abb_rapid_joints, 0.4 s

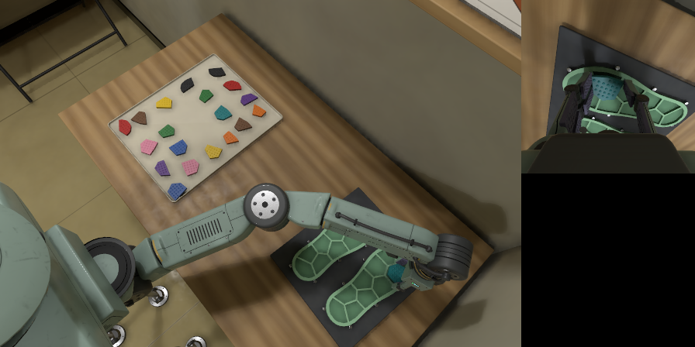R joints 13 104 93 51 -103 -96 7, 741 -423 52, 0 0 -100, -95 -31 0, 51. Torso joints 569. Base. Camera 393 -278 962, 27 30 -91, 75 -66 0
MoveAbsJ [13.1,103.6,92.7,51.4,-102.6,-96.3,6.8], vmax, fine, tool0;
g_MoveTo 51.3;
Set_torso [569.0];
Set_base [0.0,0.0,0.0];

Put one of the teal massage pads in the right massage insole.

MoveAbsJ [13.3,102.5,92.9,51.3,-101.8,-95.5,6.8], vmax, fine, tool0;
g_MoveTo 41.7;
Set_base [-0.2,0.1,0.0];
